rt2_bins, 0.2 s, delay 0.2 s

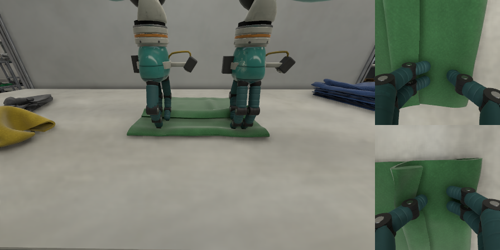R 482 -116 823, 8 -1 -100, -100 4 -8, 26, tips 0 -23 145, 12 20 146, -12 20 146. L 485 64 824, 7 -1 -100, -100 5 -7, 22, tips 0 21 145, 12 -18 147, -12 -18 146. Base. Head 0 25. Camera 188 0 943, 91 0 -42, 0 -100 0

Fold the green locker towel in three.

0 130 128 128 128 128 128 166 128 125 128 128 131 128 128 131 127 130 128 128 128 128 128 174 128 131 128 128 126 128 128 126 128 128 128 128 128 128
